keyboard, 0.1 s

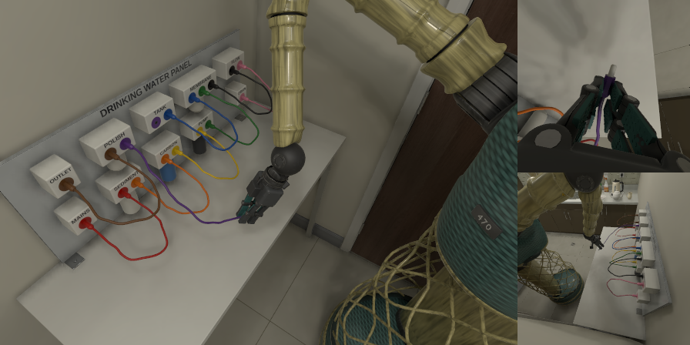R -5 753 541, -43 89 -13, 32 1 -95, 13. Base. Camera 867, 3 72 69, 100 -4 0

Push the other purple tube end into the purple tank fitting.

> a5 r15 w7 i1 q7 l1 x13
